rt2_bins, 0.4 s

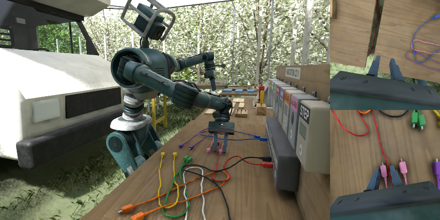R 439 -164 17, 1 -49 -87, -100 -2 0, 28. L 340 373 232, 20 -1 -98, -2 -100 0, 28. Base. Camera 530 -1119 368, -33 93 -18, 94 33 -2

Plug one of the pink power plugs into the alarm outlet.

0 128 128 128 128 128 128 255 128 128 128 128 128 128 191 128 128 128
